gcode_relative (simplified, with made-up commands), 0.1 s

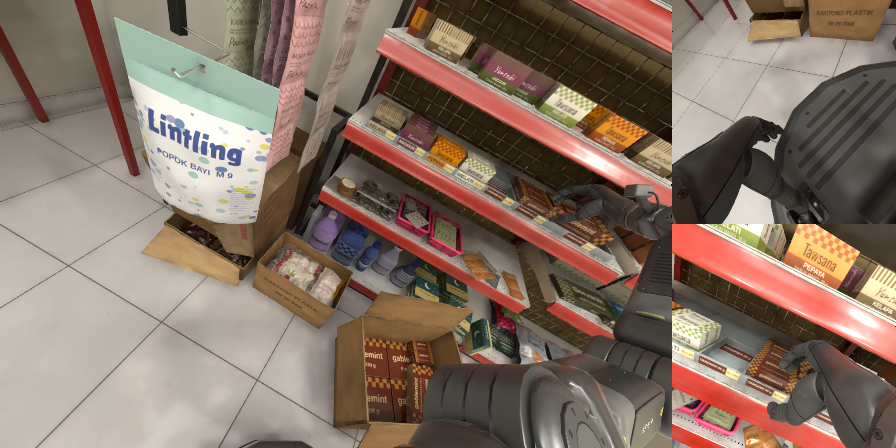R 121 -886 830, 38 -24 -89, 35 -86 38, 52, tips 15 13 124, 24 80 125, 7 81 125, -10 40 66, -21 39 59. L 170 131 305, -35 -13 -93, -91 28 31, 96, tips 15 12 123, 21 -106 124, 4 -106 125, -13 -107 122, -28 -104 102. Base. Head -48 29. Camera 285 -70 1048, 30 -65 -70, -66 -67 34

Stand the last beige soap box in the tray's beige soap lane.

T1 G91 G1 X-0.4 Y0.5 Z0.2 A0.0 B0.0 C0.0 S52.6
